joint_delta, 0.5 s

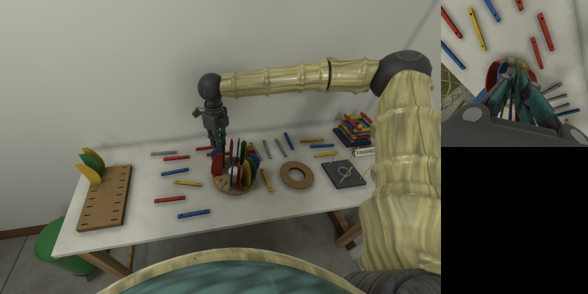R joints 100 44 74 113 -84 -84 -153, 666 -156 170, -7 -7 -100, 64 -77 1, 12. Torso joints 660. Base. Camera 128 -21 729, 66 -18 -73, -26 -97 0

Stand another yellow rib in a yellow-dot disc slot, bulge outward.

R526498510499529482510500
